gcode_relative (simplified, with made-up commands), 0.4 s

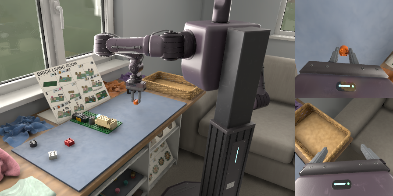R 450 -315 157, 65 -18 -74, -26 -96 1, 110. L 436 215 69, 0 -1 -100, 75 66 -1, 30. Base. Camera -782 768 683, 81 -42 -41, -45 -89 3

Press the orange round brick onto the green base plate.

T1 G91 G1 X0.0 Y0.4 Z0.2
T2 G91 G1 X15.0 Y118.3 Z0.1 A0.1 B0.1 C33.3 S0.3
